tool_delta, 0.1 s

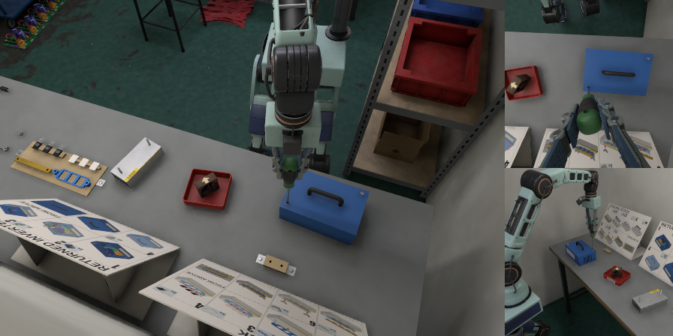R 47 631 391, 1 100 -1, 100 -1 -8, 30. Base. Camera 875, -5 84 53, 100 5 0

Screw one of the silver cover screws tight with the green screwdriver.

R500499503500501559470 B500500500
